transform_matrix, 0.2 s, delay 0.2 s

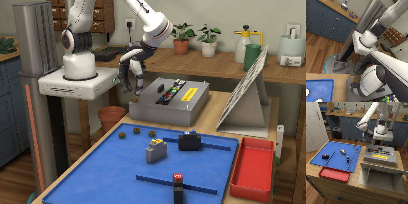R 417 -196 140, 0 -1 -100, -87 49 0, 41, tips 21 36 177, 34 98 178, 9 97 178, -14 57 94, -31 55 84. Base. Camera 953 -1416 599, -32 88 -36, 94 34 -2
matrix: -0.494 -0.870 -0.005 0.417 -0.870 0.494 -0.011 -0.196 0.012 -0.001 -1.000 0.140; gripper: 0.041; thumb: 0.021 0.036 0.177; index: 0.034 0.098 0.178; middle: 0.009 0.097 0.178; ring: -0.014 0.057 0.094; little: -0.031 0.055 0.084
base: 0.000 0.000 0.000

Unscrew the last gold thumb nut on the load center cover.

matrix: -0.813 -0.582 -0.001 0.412 -0.582 0.813 0.007 -0.165 -0.003 0.006 -1.000 0.125; gripper: 0.040; thumb: 0.022 0.036 0.177; index: 0.034 0.097 0.178; little: -0.030 0.055 0.084
